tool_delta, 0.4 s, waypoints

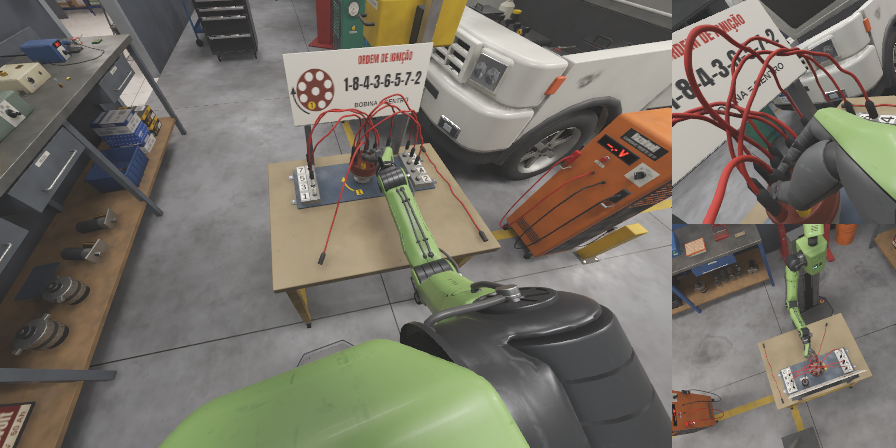R 109 521 652, -62 42 66, 73 0 69, 2, tips 15 35 124, 16 59 126, 7 45 63, -11 43 55. Base. Head -18 56. Camera 700, 0 83 56, 100 0 0

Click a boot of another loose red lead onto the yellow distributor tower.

R497500501500500500498t505523491i504477490m500500500r500500500 B500500500
